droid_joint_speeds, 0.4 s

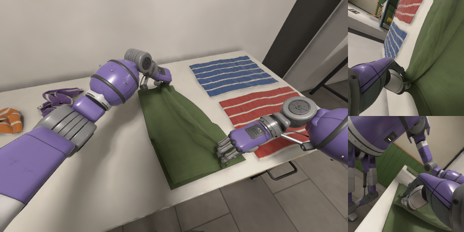R joints 59 68 -51 110 126 -69 -89, 330 -168 861, -12 36 -93, -29 88 38, 0, tips 19 45 122, 22 62 126, 3 59 125, -12 53 122. L joints 84 14 -46 63 47 -60 -51, 694 67 849, 41 26 -88, -34 93 12, 0, tips 18 -46 122, 22 -60 126, 4 -58 125, -13 -52 122. Torso joints 407. Base. Head 0 52. Camera 170 0 1280, 62 0 -79, 0 -100 0

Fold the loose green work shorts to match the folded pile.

[-0.09, -0.07, -0.02, -0.20, -0.03, -0.03, -0.20, 1.00, 0.000, 0.000, 0.000, 0.000, 0.000, 0.000, 0.000, 0.000, 0.000, 0.000, 0.000, 0.000, -0.01, -0.06, -0.03, -0.11, -0.04, 0.07, -0.02, 1.00, 0.000, 0.000, 0.000, 0.000, 0.000, 0.000, 0.000, 0.000, 0.000, 0.000, 0.000, 0.000, 0.000, 0.000, 0.000, 0.000, 0.00, 0.00]
